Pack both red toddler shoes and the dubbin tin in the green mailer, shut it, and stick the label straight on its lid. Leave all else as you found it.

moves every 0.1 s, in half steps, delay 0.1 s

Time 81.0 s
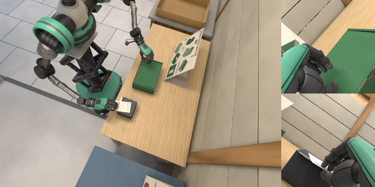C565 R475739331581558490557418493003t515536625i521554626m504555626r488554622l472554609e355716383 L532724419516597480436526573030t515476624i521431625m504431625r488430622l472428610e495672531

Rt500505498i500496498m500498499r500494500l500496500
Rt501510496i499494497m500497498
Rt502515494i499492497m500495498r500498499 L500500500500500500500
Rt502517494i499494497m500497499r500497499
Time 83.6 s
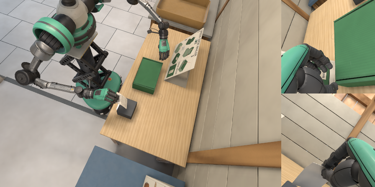C565 R483708338580559488558419492000t515540623i521549625m504553625r488546620l472550609e348695352 L559719429510599495497505600030t515476624i521431625m504431625r488430622l472428610e502664517

R577492574500506504500e588462397
R573494573500508504500e596498432
R569496571500508504500e595540474
R570498576501506503500
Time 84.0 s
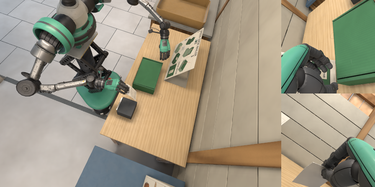C565 R498707353577562485561421488000t515540623i521549625m504553625r488546620l472550609e367694337 L560719428510599496497504600030t515476624i521431625m504431625r488430622l472428610e502664517

R570498582500504500500
R568496586500504500500
R567498589501506498500
R564500591500506496500e588570574
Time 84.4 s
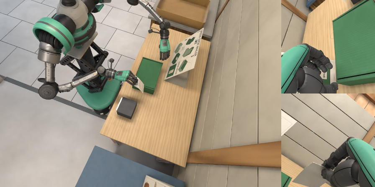C565 R512707369576562482561422485000t515540623i521550625m504553625r488546620l472550609e386710346 L559719428510599496497504600030t515476624i521431625m504431625r488430622l472428610e502664517

R559502593500506494500e579558579
R553502593499506491500e571546583
R551504592499506491500e566540587
R549506591499506491500e562530585 L500498500
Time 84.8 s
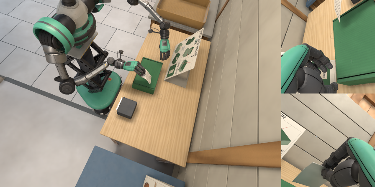C565 R523707385577559478557420483000t515540623i521550625m504553625r488546620l472550609e399719359 L560719429510599496497504600030t515476624i521431625m504431625r488430622l472428610e502664517

R541504578501504492500e552518571
R531502561500504494500e538508553
R518502532
hold
